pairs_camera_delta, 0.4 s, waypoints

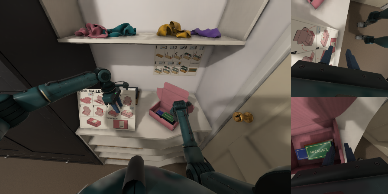R 238 165 703, 24 55 80, 74 44 -52, 30. L -152 62 560, 20 77 61, -12 63 -77, 40. Base. Head -5 40. Camera 1420, 0 -77 -64

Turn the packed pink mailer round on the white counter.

R: position x=+0 y=+15 z=+12 rotation rx=+0.0 ry=-0.3 rz=+0.4 grip=-30 | L: position x=+0 y=+0 z=+0 | base forward=+0 left=+0 turn_left=+0.0
